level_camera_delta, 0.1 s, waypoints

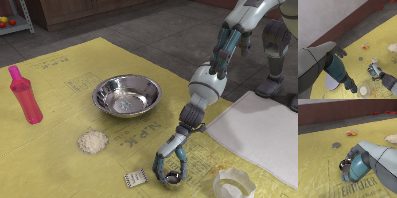R 90 758 485, 13 81 -57, -97 0 -23, 54, tips 21 20 153, 30 94 155, 5 94 154. L 213 261 504, 0 100 0, 73 0 69, 119, tips 21 14 152, 30 -130 154, 6 -130 154. Camera 802, 0 61 79, 100 0 0

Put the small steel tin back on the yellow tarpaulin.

R500506500500500501485t501519497i499487498m500493498 L500500500
